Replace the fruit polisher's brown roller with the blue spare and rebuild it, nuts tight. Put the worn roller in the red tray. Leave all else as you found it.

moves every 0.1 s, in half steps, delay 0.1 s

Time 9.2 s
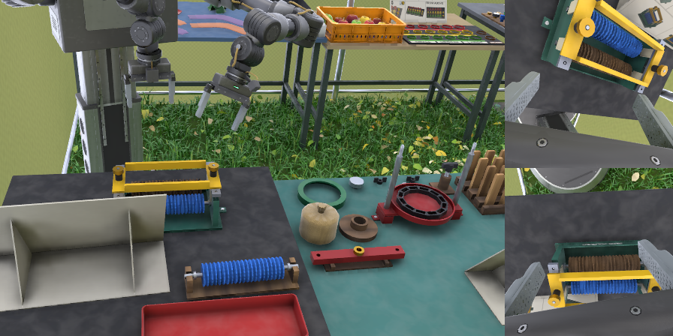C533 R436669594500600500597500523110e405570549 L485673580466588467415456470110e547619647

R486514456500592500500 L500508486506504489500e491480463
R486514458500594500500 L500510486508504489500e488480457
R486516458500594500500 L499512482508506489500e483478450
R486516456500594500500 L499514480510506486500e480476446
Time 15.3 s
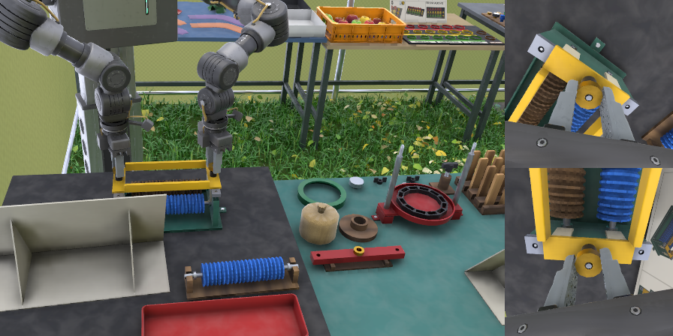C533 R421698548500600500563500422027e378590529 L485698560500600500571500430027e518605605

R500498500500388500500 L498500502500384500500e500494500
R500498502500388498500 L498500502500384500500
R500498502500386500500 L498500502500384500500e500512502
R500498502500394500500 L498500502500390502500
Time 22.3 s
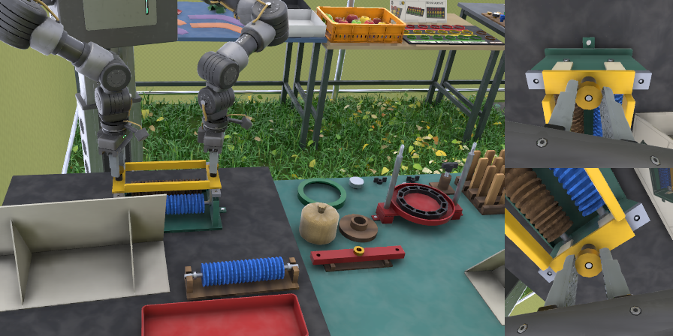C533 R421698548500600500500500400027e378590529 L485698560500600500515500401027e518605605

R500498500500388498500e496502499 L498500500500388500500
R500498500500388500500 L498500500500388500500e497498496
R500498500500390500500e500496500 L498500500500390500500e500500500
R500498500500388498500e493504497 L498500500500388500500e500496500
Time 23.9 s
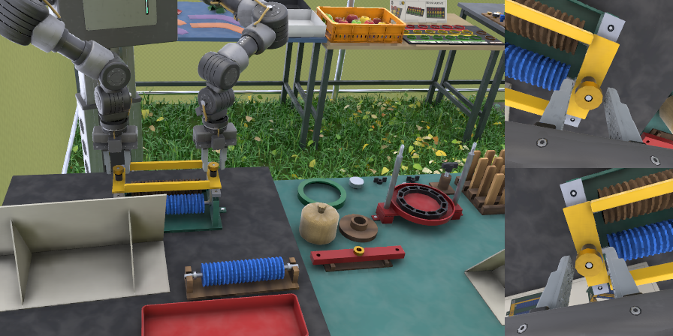C533 R421698549500600500600500501038e378589529 L485698560500600500599500516038e518605604

R500500500500610500500 L498498500500610500500
R500500500500610500500 L500500500500612500500e493474491
R500502500500612500500 L500500500500612500500
R498500500500610500500 L500500500500610500500
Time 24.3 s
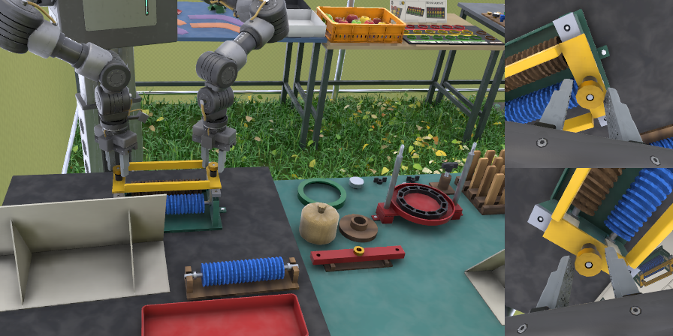C533 R421698548500600500572500430038e375594528 L485698560500600500581500441038e517600603

R498500500500610500500 L500500500500610500500
R500500500500610500500e492514497 L500498500500610500500e493472491
R500500502500612500500 L500500500500612500500
R500500502500612500500 L500498500500612502500
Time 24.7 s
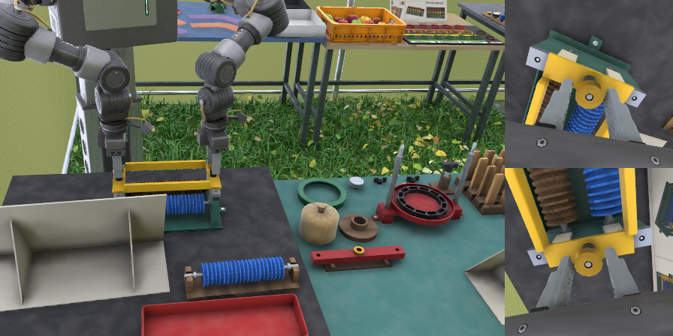C533 R421698548500600500511500401038e374597527 L485698560500600500526500403038e516597602

R500500500500612500500 L500500500500612502500e487472492
R500500500500610500500 L500498500500610500500
R500500500500610500500 L500500500498610500500e491484495
R500500500500610500500 L498498500500610500500e498496498
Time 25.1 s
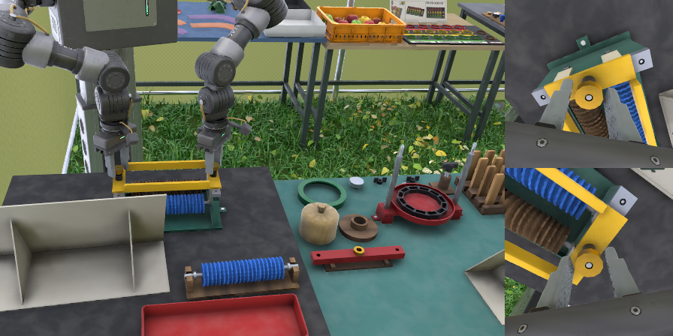C533 R421698549500600500430500428038e371602527 L485698560500600500442501419038e513590600

R500500500500612500500 L500500502500612500500e500502500
R500500500500612502500e502500500 L500500502500610500500e502504500
R500500500500612502500e506490501 L500500500500610500500e504500501
R500500500500610500500 L500500500500610500500e500502500
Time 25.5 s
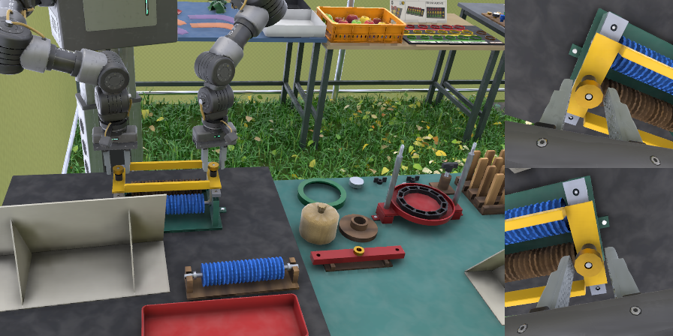C533 R421698548500600500400500499038e371603527 L485698560500600500401500484038e513591600

R500500502500610500500 L500500500500612500500
R500500500500610500500e502496500 L500500500500610500500e504500501
R500500500500612500500e502488500 L498498500500612500500
R500498500500610500500 L500500502500610502500e502504502
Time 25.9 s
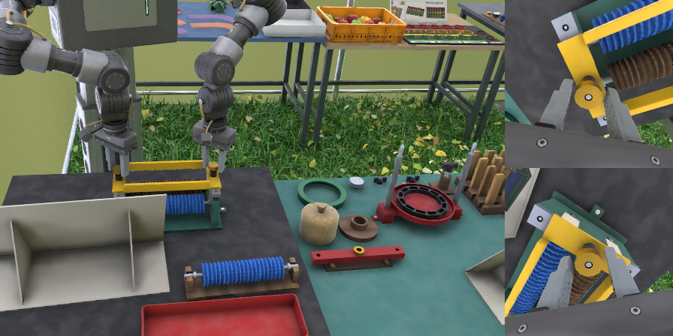C533 R421698549500600500422500563038e371604527 L485698560500600500414500550038e512590600

R500498502500612500500e500500500 L500500500500612502500e502502502
R500500500500612500500e502494500 L500500500500610500500e507506503
R500500500502612500500 L500500500500612500500
R500500500502610500500 L500500500500612500500e500498500
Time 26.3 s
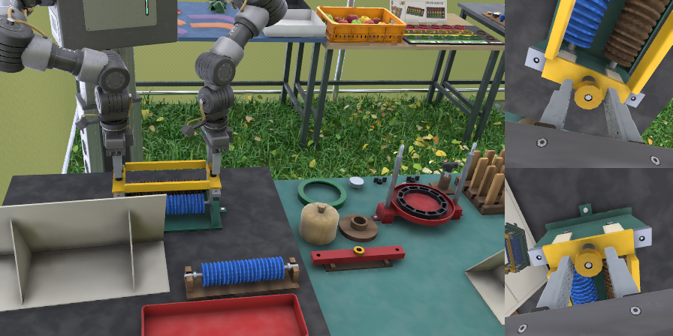C533 R421698549500600500499500600038e371603527 L485698560500600500483500599038e513590600

R498500500500604500500 L500498500500606500500
R498500500500566502500 L500500500500566500500
R500500502500528500500 L500498500500526500500
L500500500500504500500
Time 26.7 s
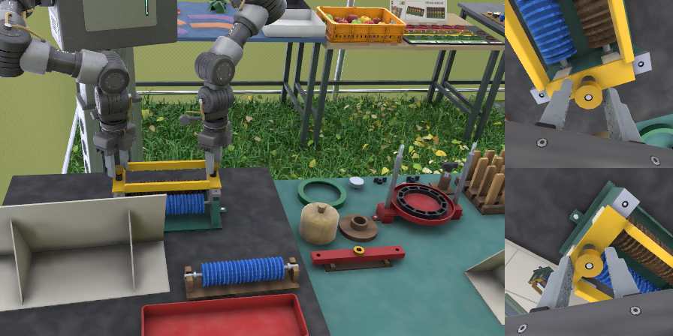C533 R421698548500600500553500585038e370606527 L485698560500600500540500592038e512589600

R500500500500500500462 L500500502500500500462
hold
hold
hold
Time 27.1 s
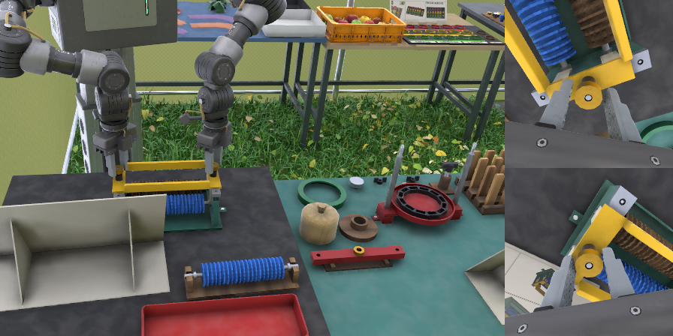C533 R421698548500600500555500583028e370606527 L485698560500600500542500591038e512589600

hold
L500500500
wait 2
R500500500500456500500e506488501 L500500500500456500500
R500500500500412500500 L500500500500412500500
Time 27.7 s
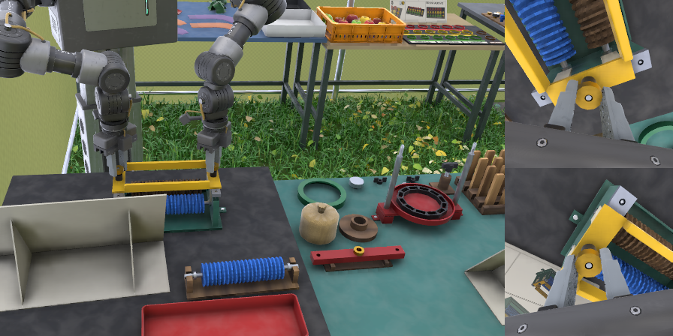C533 R421698548500600500555500583027e370606527 L485698560500600500542500591027e512589600

R500500500500390500500 L500500500500390500500
R500498500500390500500e508480501 L500500500500390500500
R500498500500390500500 L500500502500390500500
R500498500500390500500 L500500502500390500500
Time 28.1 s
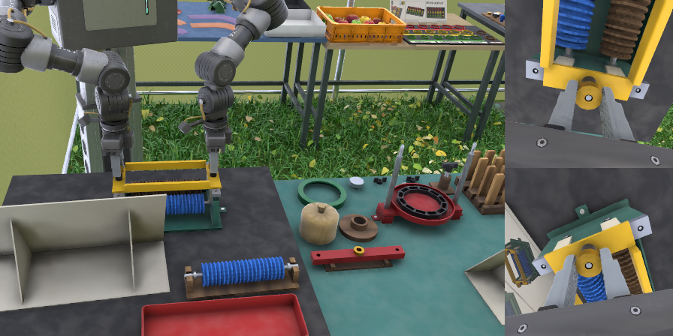C533 R421698548500600500481500598027e372602527 L485698560500600500466500594027e515595602

R500498500500388500500e510478503 L500500502500388500500
R500498500500390500500 L500500502500390500500
R500498500500390498500 L500500502500390500500
R500498500500390498500 L500500502500390500500
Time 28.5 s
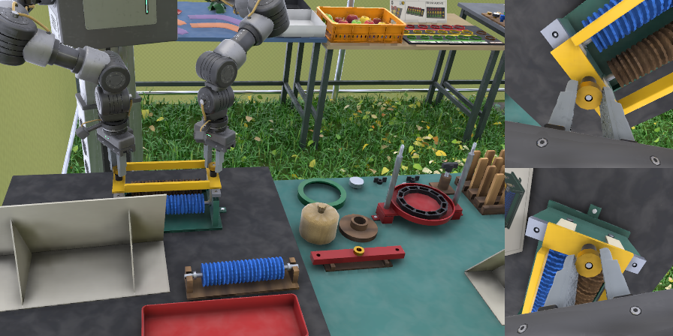C533 R421698548500600500417500556027e373598527 L485698560500600500409500542027e517600603

R500498500500388500500e510476503 L498500502500390500500
R500498500500388500500 L498500502500390500500
R500498500500388498500 L498500502500388500500e500502500
R500498500500388498500 L498500502500388500500
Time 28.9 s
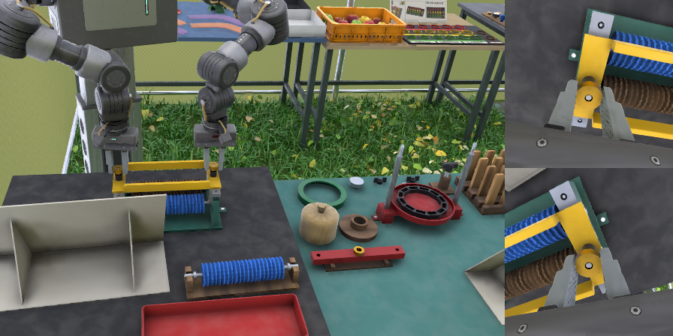C533 R421698548500600500402500480027e375594528 L485698560500600500406500466027e518605604

R500498500500390498500 L498500502500390500500e500498500
R500498500500390498500 L498500502500388500500e500502500
R500498500500390498500e504488501 L498500502500390500500e500496498
R500498500500388498500e498498500 L498500502500390500500e500500500
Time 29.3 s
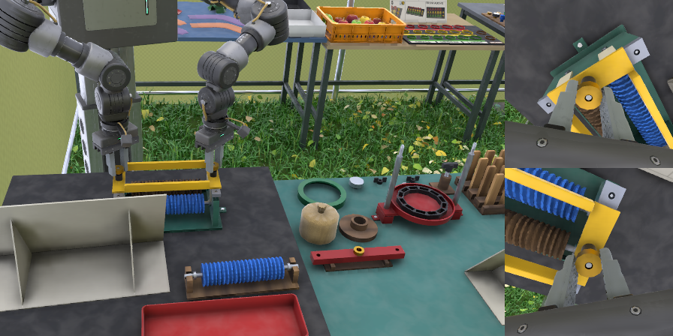C533 R421698548500600500444500417027e377590529 L485698560500600500458500409027e518604604

R500498500500388498500 L498500502500390500500e500502500
R500498500500388498500e498498498 L498500502500388500500e500498498
R500498500500390498500e496502499 L498500500500388500500e498500498
R500498500500390500500 L498500500500390500500e497500496
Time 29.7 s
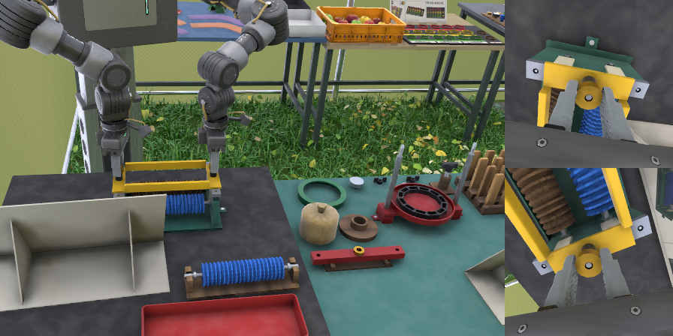C533 R421698548500600500519500402027e378590529 L485698560500600500534500406027e518604604

R500498500500388500500e493504497 L498500500500388500500
R500498500500388498500 L498500500500390500500e500496502
R500498500500388500500 L498500500500388500500
R500498500500388500500 L498500500500388500500e498490498
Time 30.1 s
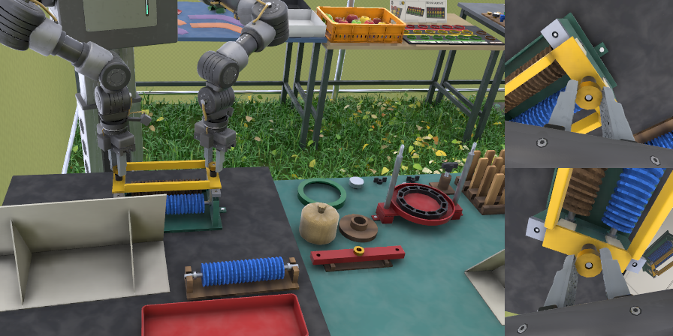C533 R421698549500600500583500444027e378589529 L485698560500600500590500457027e518605605

R500498500500388500500 L498500500500388500500
R500498500500396500500 L498500500500398500500
R500498500500432500500 L500500500500432500500
R500498500500474500514 L500500500500472500514
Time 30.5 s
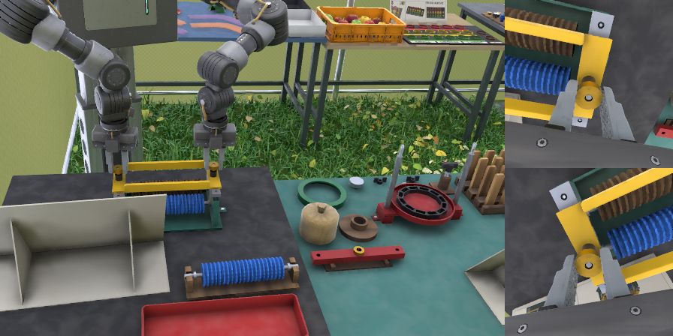C533 R421698549500600500599500515027e380586530 L485698560500600500596500529027e518606605

R500498500500496500511 L500500500500494500511
hold
hold
R498500500500508500500 L500500500500508500500e500490500
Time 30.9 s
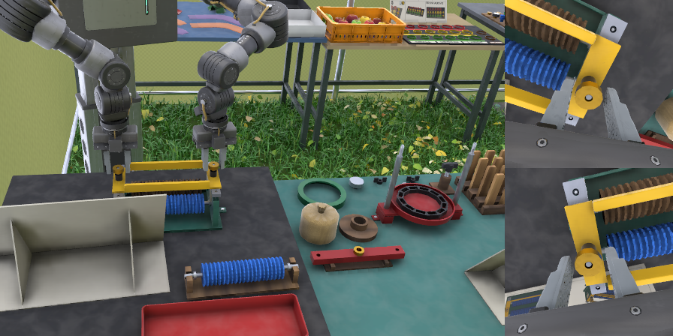C533 R421697548500600500598500520038e380586530 L485698560500600500594500535038e518607605

R498500500500544500500 L500498500500544500500
R498500500500584500500 L498498500500584500500
R500500500500606500500 L498498500500606500500
R500500500500610500500 L500500500500612500500e495474495
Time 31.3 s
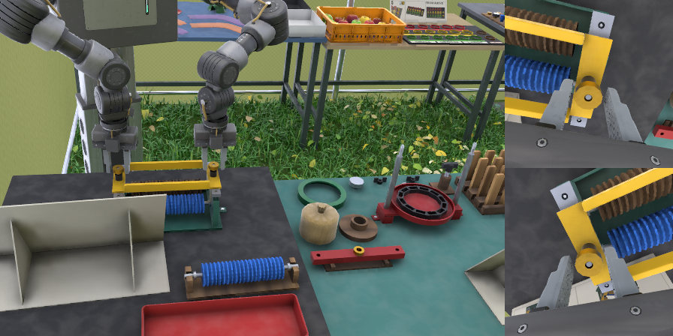C533 R421697549500600500600500491038e379587529 L485698560500600500600500506038e518604604

R500502500500610500500 L502500500500610500500
R500500500500610500500 L500498500500610500500
R500500502500612500500e489516495 L500498500500612500500e491474495
R500500502500612500500 L500500500500612500500
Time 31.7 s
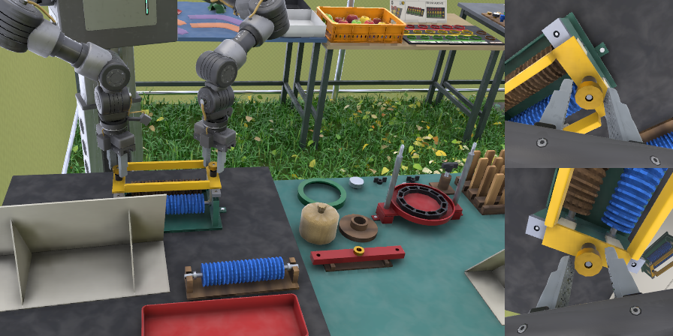C533 R421697548500600500565500424038e376592528 L485698560500600500575500434038e517599603

R500500500500610500500 L500500500500610500500e491470491
R500500500500610500500 L498500500500610500500
R500500500500610500500 L498498500500610500500
R500500500500612500500e493516497 L500498500500612502500e487470492
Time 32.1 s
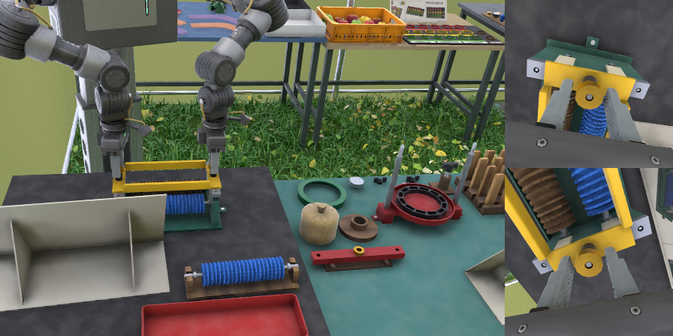C533 R421697548500600500492500400038e374596527 L485698560500600500507500400038e515594601

R498500500500612500500 L500498500500612502500e491484495
R500498502500612500500 L500500500500610500500
R500500502500610500500 L500500500498610500500e502502502
R500500500500612500500 L500500500498612500500e502500502
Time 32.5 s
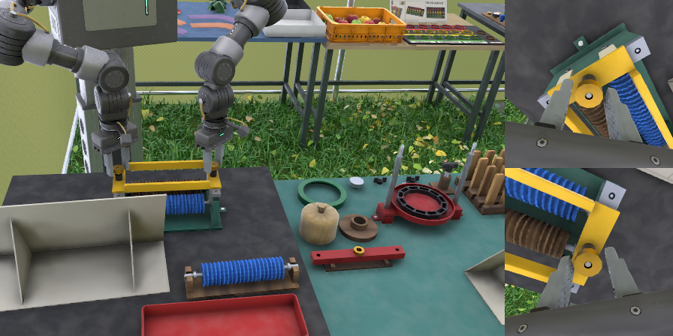C533 R421697548500600500424500435038e372600527 L485698560500600501434500425038e513590600

R500500500500612502500 L500500502500612500500e500504500
R500500500500612502500 L500500500500612500500e500504500
R500500500500610500500e502498500 L500500500500610500500e498502498
R498502500500610500500e500494500 L500500500500610500500e502502502
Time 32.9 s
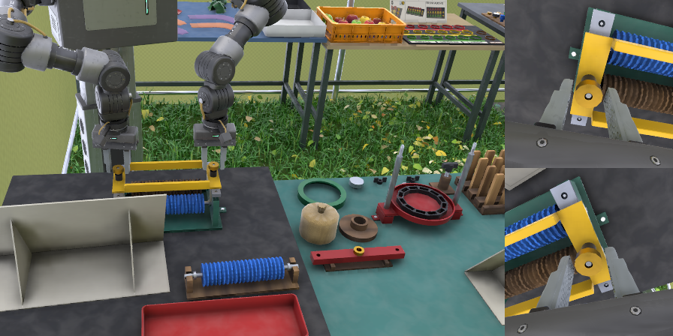C533 R421697548500600500402500519038e371603527 L485698560500600500400500504038e513590600

R500498500500610500500 L500498500500610500500
R500500502500612500500e500500500 L500500502500610500500e500502500
R500500500500612500500e502492500 L498500500500612500500
R500500500500610500500 L500500500500612500500e502506502
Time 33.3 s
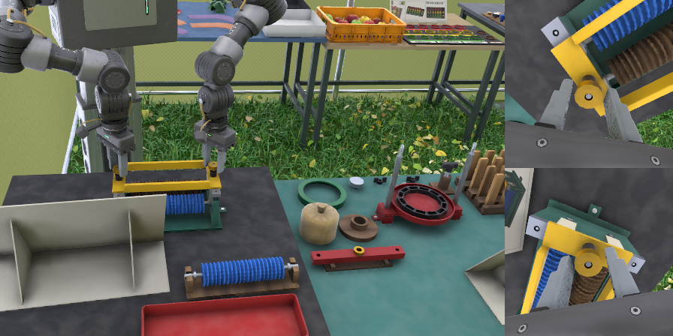C533 R421697549500600500436500577038e371603527 L485697560500600500425500566038e512590600

R500498500500610500500 L500498500500612500500
R500500500502612500500e500498500 L500500500500610500500e507504503
R500500500502612500500 L500498500500610500500
R500500500500604500500e500500500 L500500502500604500500
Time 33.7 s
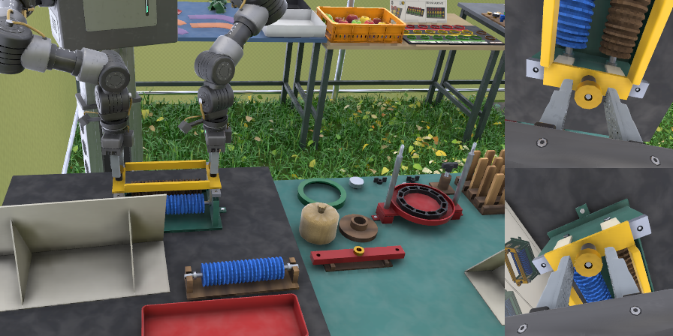C533 R421697548500600500518500598038e371603527 L485697560500600500503500600038e513590600

R500500502500566500500 L500500500500568500500
R500498500500526500500 L500500500500528500500
hold
R500500500500500500462 L500500500500500500462
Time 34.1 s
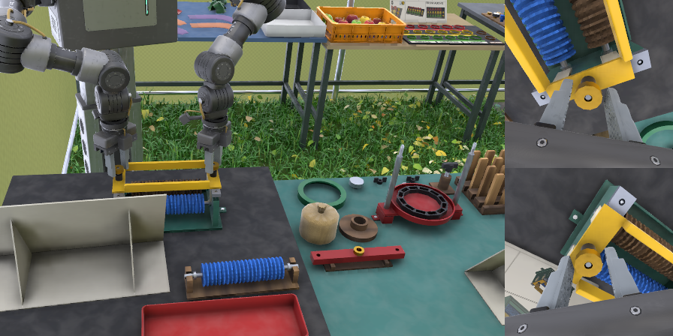C533 R421697549500600500555500583038e371603527 L485697560500600500543500590038e511588600

L500500500
hold
hold
hold
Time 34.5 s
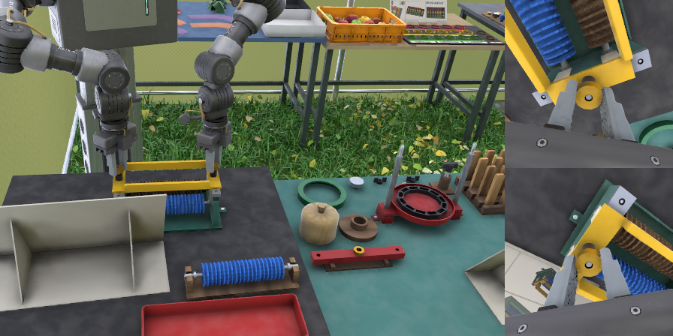C533 R421697548500600500555500583027e370604527 L485698560500600500543500591027e511588600

hold
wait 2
R500500500500456500500 L500500500500456500500
R500500500500412500500 L500500500500412500500
R500500500500390500500 L500498500500390500500
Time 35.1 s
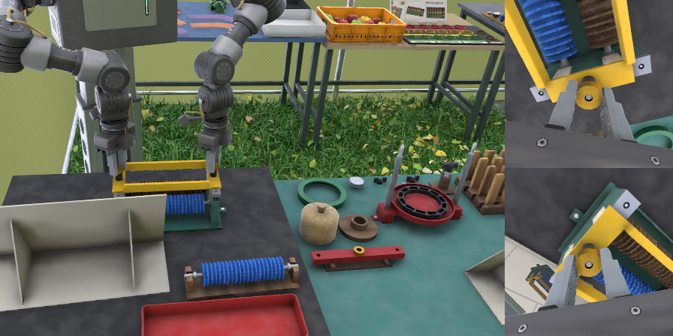C533 R421697548500600500538500593027e371603527 L485698560500600500524500597027e512588600

R500500500500390500500e506478501 L500498500500390500500
R500500500500390500500 L500498502500388500500
R500500500500390500500 L500498502500388500500
R500500500500390500500e510482503 L500498502500390500500
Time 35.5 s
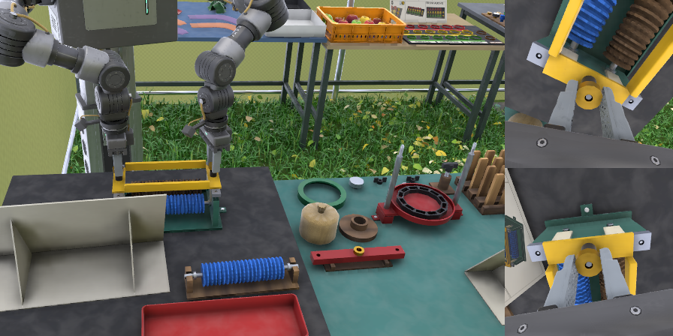C533 R421697548500600500453500588027e372599527 L485697560500600500440500580027e515595602

R500500500500390500500 L500498502500390500500
R500500500500390498500 L500498502500390500500
R500500500500390498500e508476503 L500498502500390500500
R500500500500388498500 L498498502500388500500
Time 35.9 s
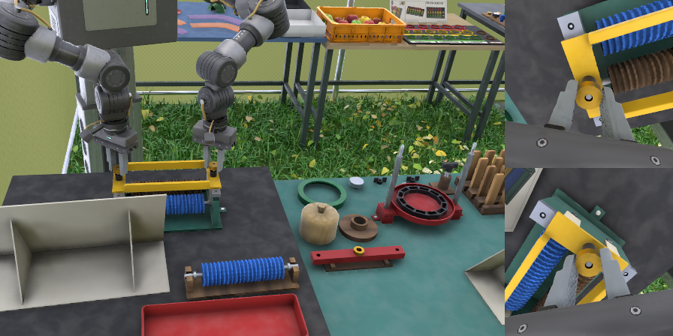C533 R421697548500600501408500538027e374596527 L485697560500600500403500524027e517600603

R500500500498388498500 L498498502500390500500
R500500500498388498500 L498498502500390500500e505516505
R500500500500390498500 L498498502500390500500e500500498
R500500500500388498500 L498498502500388500500
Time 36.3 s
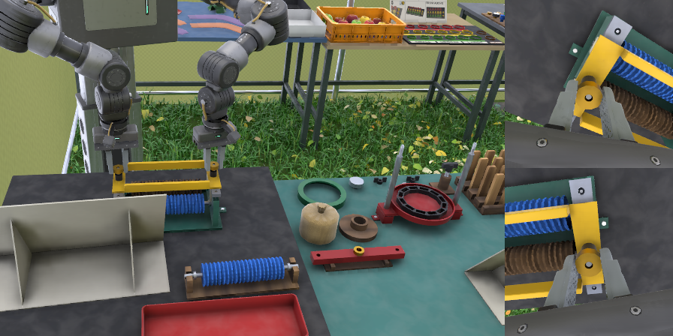C533 R421697548500600500412500453027e377591529 L485697560500600500420500440027e518604604

R500500500500388498500e500498500 L498498502500388500500e500496498
R500500500500388498500 L498498502500388500500
R500500500500390498500 L498498502500390500500e500494498
R500500500500390498500e496504499 L498498502500390500500e497496496
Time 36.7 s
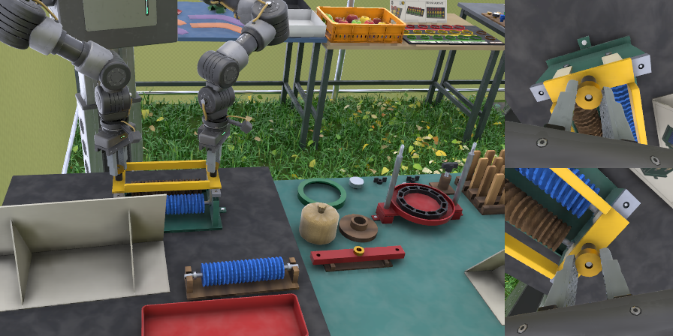C533 R421697548500600500462500408027e377590529 L485697560500600500476500403027e518604605

R500500500500390498500 L498498502500390500500e497494496
R500500500500388498500e498500498 L498498500500388500500e500500498
R500500500500388498500e496504499 L498498500500390500500e500504500
R500500500500388500500 L498498500500388500500e497500496
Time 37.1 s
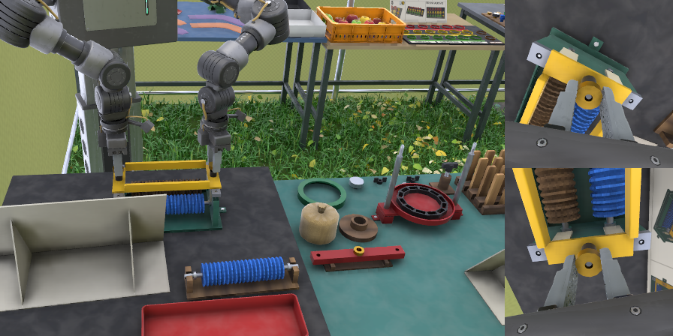C533 R421697548500600500547500412027e378589529 L485697560500600500560500420027e518604605

R500500500500388500500e496504499 L498498500500388500500e498498498
R500500500500390500500e493506497 L498498500500390500500e498494498
R500500500500390500500 L498498500500390500500
R500500500500390500500 L498498500500390500500e500502500
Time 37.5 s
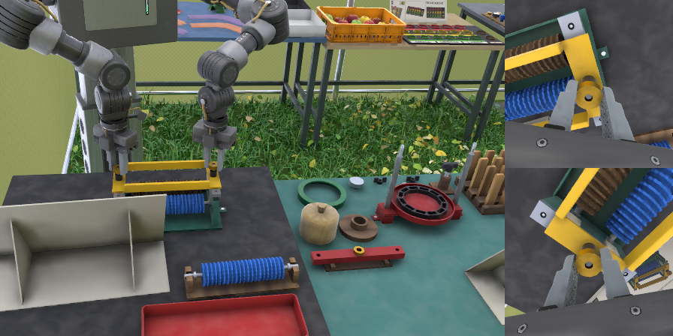C533 R421697548500600500596500471027e377590529 L485697560500600500599500486027e518604605

R500500500500396500500 L500498500500396500500e500496500
R500500500500432500500 L500498500500434500500
R500500500500472500515 L500498500500472500515
R500500500500496500511 L500498500500494500511
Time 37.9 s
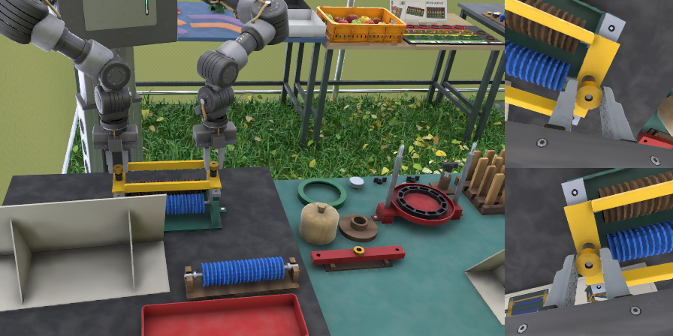C533 R421697548500600500598500520029e379587530 L485697560500600500594500534027e518604605

hold
hold
R498498502500508500500 L498500500500508500500
R500498500500544500500 L500500500500544500500
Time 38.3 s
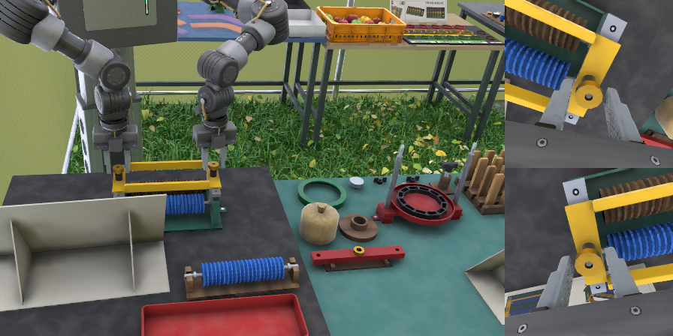C533 R421697549500600500598500518038e379587530 L485697560500600500594500533038e518604604

R500500500500582500500 L500500500500584500500
R500500500500606500500 L500500500500608500500
R498500500500610500500 L500500500500610500500e493472491
R500500500500612500500 L500500500500610500500
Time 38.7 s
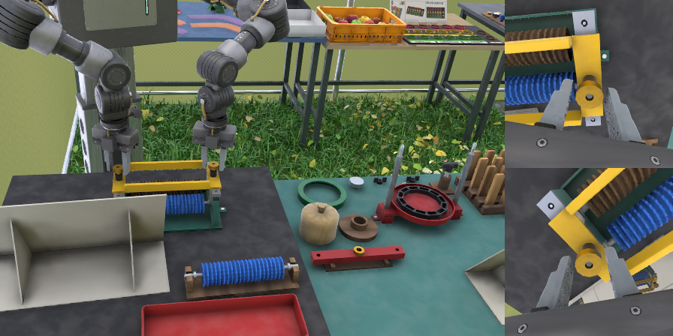C533 R421697548500600500589500454038e377591528 L485697560500600500595500467038e517600604

R500500500500610500500 L500500502500610500500
R500500500500610500500e489518495 L498500502500612500500
R500500500500610500500 L500498500500610500500e491470491
R500500502500612500500 L500498500500612500500
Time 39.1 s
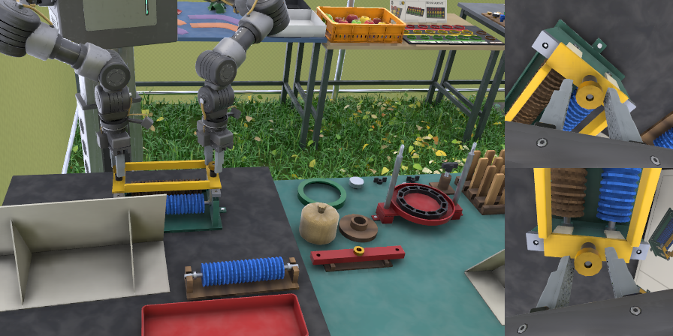C533 R421697548500600500540500408038e375594528 L485697560500600500553500415038e516597603

R498500500500612500500 L500498500500612500500
R500500502500612500500 L498500500500612500500e484470490
R500500500500610500500 L500500500500610500500e489480494
R500500500500610500500e496514499 L500500500500610500500
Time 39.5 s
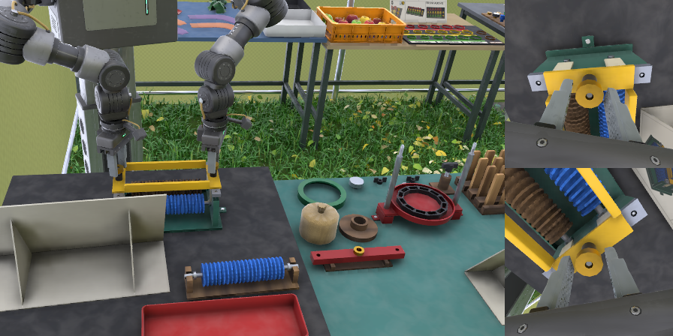C533 R421697549500600500463500407038e373598527 L485697560500600500477500403038e513591601

R500502500500612500500 L500500500500610500500e500504500
R500498500500612500500 L502498500500612500500
R500500500500612500500 L500500502500612500500e507504503
R500502502500610500500 L498500500500610500500
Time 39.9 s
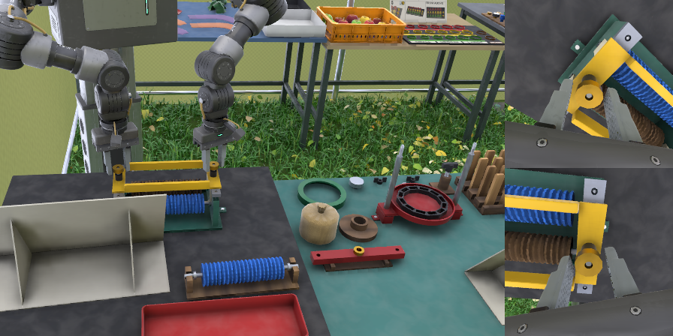C533 R421697548501600500405501470038e371602527 L485697560500600500410500456038e512589600

R498500500500612502500e504496501 L500500500500610500500e502504502
R500500500500612502500 L500500500500612500500
R500498500500610500500e500502500 L500500500500612502500e502502502
R500500502500610500500e502496500 L500498500500610502500e507504503
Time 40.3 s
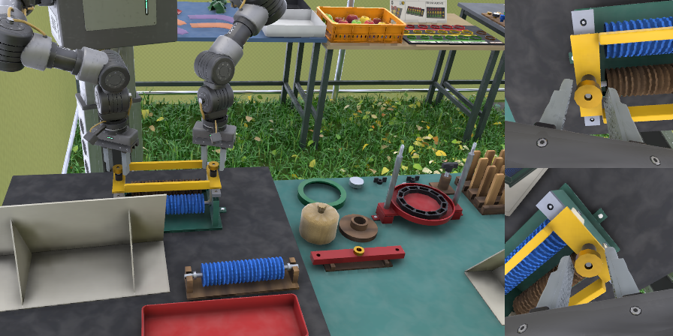C533 R421697549500600500407500537038e371602527 L485697560500600500403500523038e512589600

R500500500500612500500e502490500 L500500500500610500500e507504503
R500498500500612500500 L500500500498612500500e502502502
R500500500500610500500e494510499 L500500500500612500500
R500500500500610500500e502496500 L500498500500610500500e498500498
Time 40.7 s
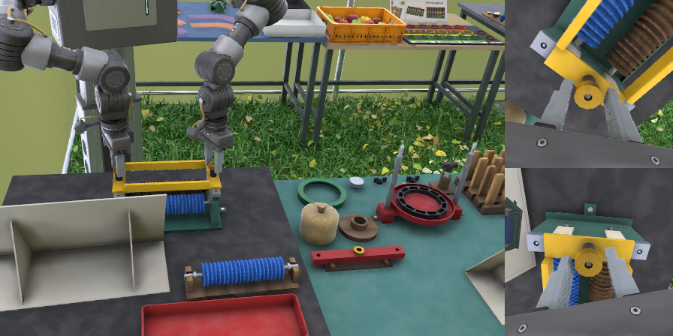C533 R421697549500600500470500595038e371603527 L485697560500600500456500590038e512589600

R500500500500610500500 L500498500500610500500
R500500500500612500500e500504500 L500502502500612500500
R500500502502604500500 L500498500500604500500
R498498500502568500500 L498500500500568500500
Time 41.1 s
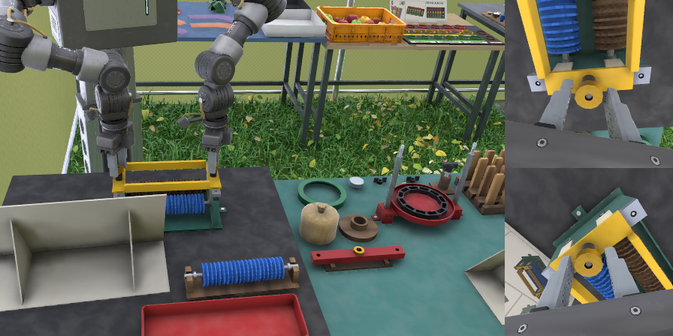C533 R421697549500600500544500590038e371604527 L485697560500600500531500595038e511587599

R498500500500528500500 L500498500
hold
R502500502500500500462 L502500502500500500462
hold
